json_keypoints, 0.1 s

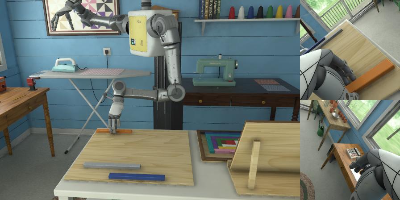R 496 -331 547, 0 0 -100, 100 0 0, 104, tips 9 -10 133, 25 112 135, 7 113 135, -11 113 131. L 441 258 26, 0 0 -100, -62 -78 0, 24, tips 15 -31 134, 26 -71 136, 7 -71 136, -11 -44 71. Base. Camera 948 1423 604, -51 -80 -31, -84 54 -2
{"right": {"points": [495.5, -330.8, 667.2, 433.7, -331.0, 547.2, 557.4, -331.2, 547.3], "thumb": [8.8, -10.0, 133.1], "index": [24.9, 112.2, 134.9], "middle": [6.5, 112.7, 135.3], "ring": [-11.4, 113.1, 131.3]}, "left": {"points": [440.4, 257.7, 145.7, 426.9, 240.7, 25.7, 454.2, 275.1, 25.8], "thumb": [15.3, -30.7, 134.4], "index": [26.0, -70.6, 135.5], "middle": [6.6, -71.0, 135.6], "ring": [-10.7, -43.7, 71.3]}, "base": [0.0, 0.0, 0.000]}

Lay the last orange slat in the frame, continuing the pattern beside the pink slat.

{"right": {"points": [495.6, -330.8, 667.2, 433.8, -331.1, 547.2, 557.5, -331.2, 547.3]}, "left": {"points": [440.5, 257.7, 145.7, 428.6, 242.8, 25.7, 452.5, 273.0, 25.8], "thumb": [15.5, -32.9, 134.4], "index": [26.0, -68.5, 135.5], "middle": [6.6, -69.0, 135.6], "ring": [-10.7, -43.7, 71.4]}, "base": [-0.1, 0.2, 0.000]}
